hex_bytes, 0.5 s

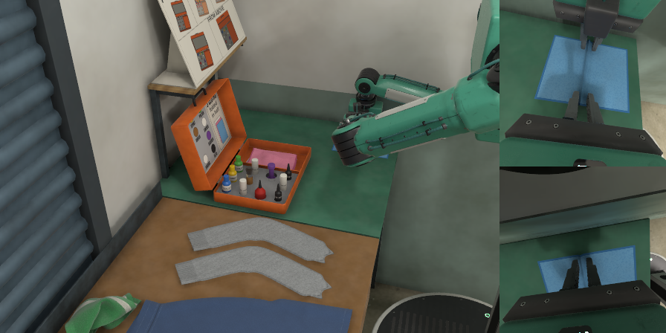R 382 985 1692, 5 99 14, 95 -1 -32, 15. L 342 983 1568, 20 79 59, 95 0 -32, 16. Base. Camera 999, -2 55 83, 100 3 0

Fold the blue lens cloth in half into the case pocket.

80480E80E809800803E598097FD7F97FD7FE809E44800800800
